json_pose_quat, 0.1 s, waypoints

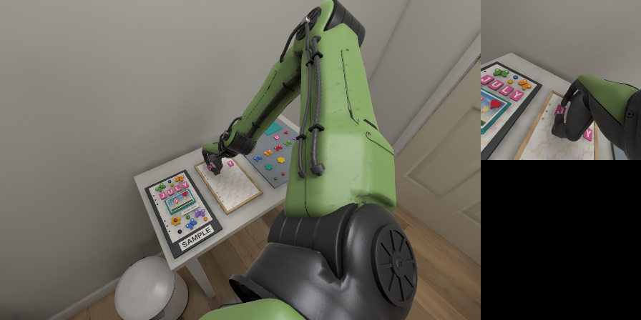R 467 -352 29, 6 18 -98, 96 -28 1, 10, tips 18 29 107, 18 63 108, 6 44 63, -10 43 56. Base. Head -51 48. Camera 99 -61 583, 42 -52 -75, -78 -63 0
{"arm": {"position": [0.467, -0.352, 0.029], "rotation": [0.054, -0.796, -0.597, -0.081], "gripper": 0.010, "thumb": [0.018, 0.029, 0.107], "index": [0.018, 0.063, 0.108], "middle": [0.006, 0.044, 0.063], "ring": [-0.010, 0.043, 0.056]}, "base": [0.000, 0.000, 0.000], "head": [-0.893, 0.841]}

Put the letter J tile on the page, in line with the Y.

{"arm": {"position": [0.467, -0.352, 0.008], "gripper": 0.000, "thumb": [0.018, 0.038, 0.103], "index": [0.019, 0.053, 0.103]}, "head": [-0.876, 0.843]}
